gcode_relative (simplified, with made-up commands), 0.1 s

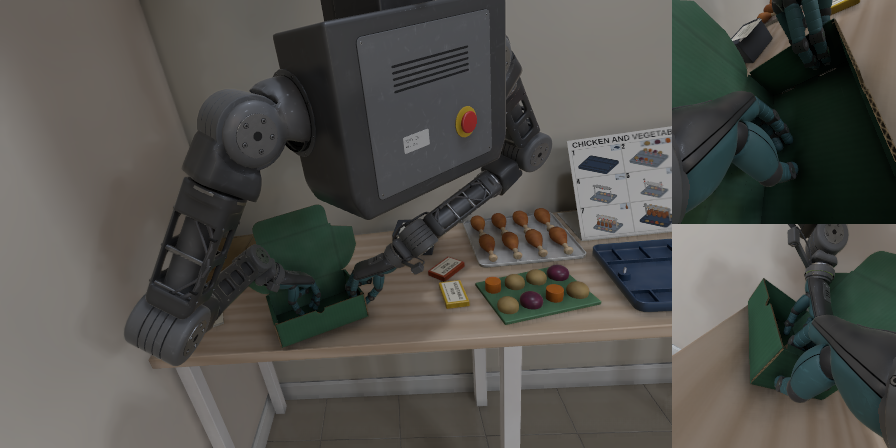R 224 -7 41, 18 22 -96, 59 75 29, 7, tips 15 42 122, 24 62 125, 7 67 127, -10 43 55. L 335 108 21, 0 0 -100, -9 100 0, 24, tips 15 -28 124, 24 -67 126, 6 -66 125, -10 -40 67. Base. Camera -523 441 680, 79 -44 -42, -55 -82 -18

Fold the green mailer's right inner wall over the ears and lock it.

T1 G91 G1 X-0.3 Y0.0 Z2.2 A2.4 B-1.9 C0.0 S0.0
T1 M100 (thumb) 0.8 -0.9 0.2
T2 G91 G1 X0.0 Y0.0 Z0.0 A0.0 B0.0 C0.0 S24.4
